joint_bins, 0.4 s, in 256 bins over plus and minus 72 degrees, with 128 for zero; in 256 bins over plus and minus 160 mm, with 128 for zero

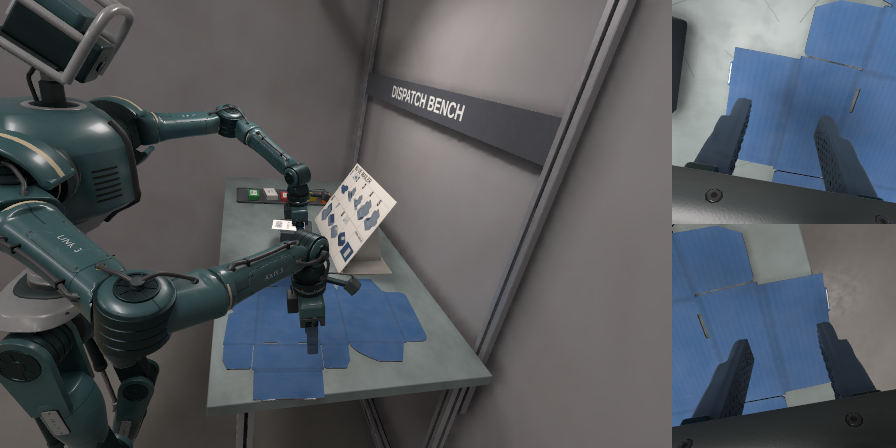R joints 75 40 -80 86 72 -85 44, 547 -221 118, 13 -2 -99, 1 -100 2, 50. L joints 98 37 -115 85 92 -66 48, 548 212 118, 13 0 -99, -1 -100 -1, 50. Torso joints 499. Base. Camera 442 -797 648, 19 89 -41, 98 -14 14

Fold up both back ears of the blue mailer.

124 118 127 103 122 140 114 117 117 120 130 103 126 136 114 117 128 128 128 128
